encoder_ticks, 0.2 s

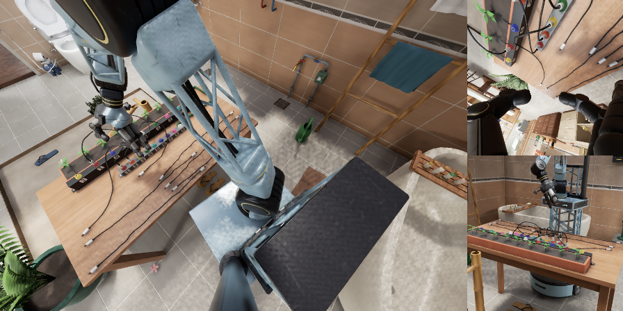R joints -33 22 -18 111 -130 -55 -58, 598 335 277, -8 53 -84, -75 -59 -30, 48, tips 0 -37 158, 30 125 157, 0 35 160, -30 125 157. Torso joints 496. Base. Camera -8 163 830, 39 -30 -87, -61 -79 0
1671,2298,1846,3310,567,1421,1391,48,0,-37,158,30,125,157,0,35,160,-30,125,157,496,0,0,2048

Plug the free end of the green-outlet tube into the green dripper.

1589,2339,1828,3284,419,1479,1423,48,0,-37,158,30,125,157,0,35,160,-30,125,157,496,0,0,2048
